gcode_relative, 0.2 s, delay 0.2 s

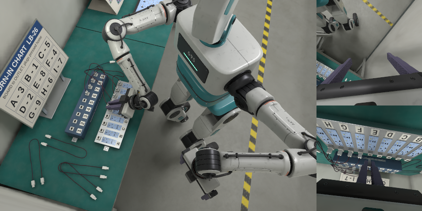R 487 -116 78, 53 -54 -65, 71 70 -1, 12. L 363 376 260, 0 0 -100, 0 100 0, 128. Base. Camera 561 436 1183, -23 -36 -91, -87 50 2

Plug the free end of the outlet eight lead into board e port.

T1 G91 G1 X0.0 Y0.0 Z0.0 A0.0 B0.0 C0.0 S0.0
